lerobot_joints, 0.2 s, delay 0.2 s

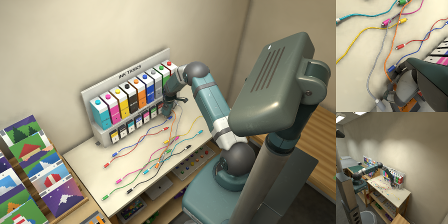R joints 24 64 82 21 -118, 603 -279 39, 21 -67 -71, 7 74 -67, 8, tips 18 31 107, 18 63 108, 6 44 71. Torso joints 788. Base. Camera -111 531 1197, 46 -50 -74, -73 -68 1
{"j1.pos": 23.7, "j2.pos": 63.9, "j3.pos": 81.6, "j4.pos": 21.2, "j5.pos": -118.4, "grip.pos": 8, "thumb_x.pos": 17.7, "thumb_y.pos": 30.7, "thumb_z.pos": 106.5, "index_x.pos": 18.1, "index_y.pos": 62.9, "index_z.pos": 107.8, "middle_x.pos": 6.3, "middle_y.pos": 43.7, "middle_z.pos": 71.4, "t1.pos": 787.9, "forward.pos": 0.0, "left.pos": 0.0, "turn_left.pos": 0.0}

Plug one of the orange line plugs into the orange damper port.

{"j1.pos": 23.7, "j2.pos": 63.8, "j3.pos": 81.7, "j4.pos": 21.1, "j5.pos": -118.4, "grip.pos": 2, "thumb_x.pos": 17.5, "thumb_y.pos": 34.4, "thumb_z.pos": 106.6, "index_x.pos": 18.1, "index_y.pos": 57.8, "index_z.pos": 107.8, "middle_x.pos": 6.3, "middle_y.pos": 43.8, "middle_z.pos": 73.8, "t1.pos": 787.9, "forward.pos": -0.1, "left.pos": 0.0, "turn_left.pos": 0.0}
